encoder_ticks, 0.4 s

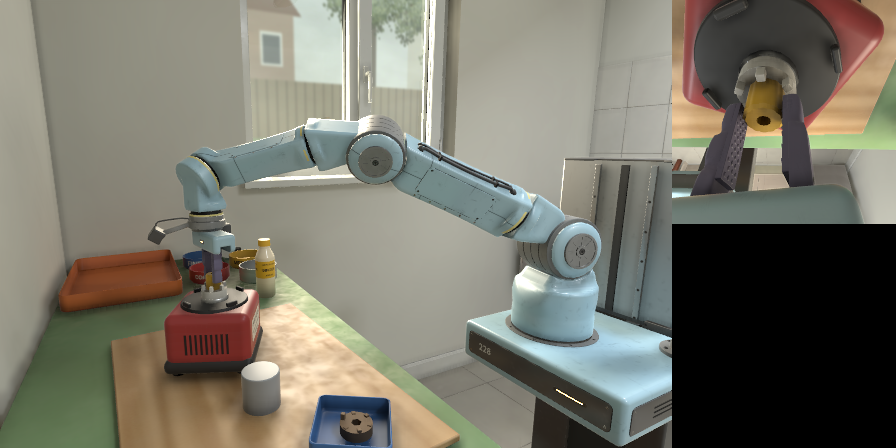R joints 15 59 -29 50 -1 91 101, 671 -300 1038, 1 0 -100, 24 -97 0, 28. Torso joints 579. Base. Camera 787 510 1277, -43 -88 -18, -90 44 -1
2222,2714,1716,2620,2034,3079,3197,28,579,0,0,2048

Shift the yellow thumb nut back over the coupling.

2222,2710,1715,2619,2031,3085,3195,1,579,0,0,2048
